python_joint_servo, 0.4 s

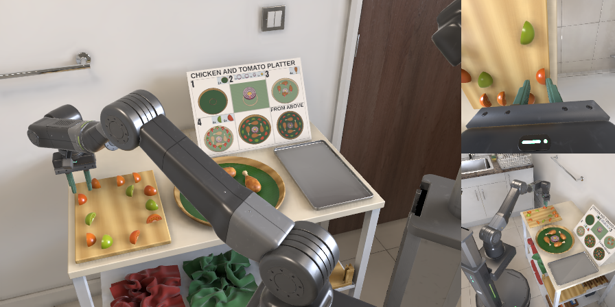R joints 4 70 34 0 76 41, 781 -117 65, 0 0 -100, 71 71 0, 33. Torso joints 454. Base. Camera -109 560 866, 41 -72 -56, -87 -49 -1
arm.servo_j([0.071, 1.228, 0.589, -0.003, 1.326, 0.715])
arm.gripper.move(0.033)
torso.move(0.454)
base.move(0.000, 0.000, 0.000)

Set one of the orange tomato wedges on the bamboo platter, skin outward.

arm.servo_j([0.067, 1.241, 0.565, -0.002, 1.333, 0.718])
